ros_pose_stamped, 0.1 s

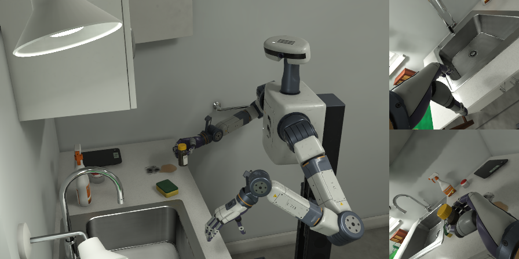R 469 -211 132, 34 92 -17, 94 -35 0, 38, tips 15 19 124, 21 71 126, 4 72 125, -13 71 121, -28 69 109. L 365 402 138, 0 0 -100, -100 0 0, 96, tips 15 12 123, 21 -106 124, 4 -106 125, -13 -107 122, -28 -104 102. Base. Camera 567 1603 1077, -8 -91 -42, -100 9 -2
right_pose: {position: {x: 0.4687, y: -0.2111, z: 0.1320}, orientation: {x: -0.629, y: -0.437, z: -0.527, w: 0.367}}
right_gripper: {position: 0.0375}
right_thumb: {thumb_x: 0.0152, thumb_y: 0.0193, thumb_z: 0.1243}
right_index: {index_x: 0.0211, index_y: 0.0714, index_z: 0.1256}
right_middle: {middle_x: 0.0041, middle_y: 0.0723, middle_z: 0.1255}
right_ring: {ring_x: -0.0128, ring_y: 0.0709, ring_z: 0.1214}
right_little: {little_x: -0.0277, little_y: 0.0691, little_z: 0.1093}
left_pose: {position: {x: 0.3646, y: 0.4021, z: 0.1379}, orientation: {x: -0.707, y: 0.707, z: 0.000, w: 0.000}}
left_gripper: {position: 0.0960}
left_thumb: {thumb_x: 0.0150, thumb_y: 0.0120, thumb_z: 0.1231}
left_index: {index_x: 0.0211, index_y: -0.1056, index_z: 0.1242}
left_middle: {middle_x: 0.0040, middle_y: -0.1062, middle_z: 0.1253}
left_ring: {ring_x: -0.0126, ring_y: -0.1069, ring_z: 0.1215}
left_little: {little_x: -0.0282, little_y: -0.1044, little_z: 0.1022}
base: {forward: 0.0000, left: 0.0000, turn_left: 0.000}

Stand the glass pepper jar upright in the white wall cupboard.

right_pose: {position: {x: 0.4875, y: -0.2245, z: 0.1700}, orientation: {x: -0.644, y: -0.415, z: -0.540, w: 0.348}}
right_gripper: {position: 0.0226}
right_thumb: {thumb_x: 0.0163, thumb_y: 0.0320, thumb_z: 0.1223}
right_index: {index_x: 0.0210, index_y: 0.0638, index_z: 0.1243}
right_middle: {middle_x: 0.0042, middle_y: 0.0688, middle_z: 0.1248}
right_ring: {ring_x: -0.0126, ring_y: 0.0687, ring_z: 0.1208}
right_little: {little_x: -0.0276, little_y: 0.0698, little_z: 0.1092}
left_pose: {position: {x: 0.3644, y: 0.4022, z: 0.1378}, orientation: {x: -0.707, y: 0.707, z: 0.000, w: 0.000}}
base: {forward: 0.0000, left: 0.0001, turn_left: 0.000}
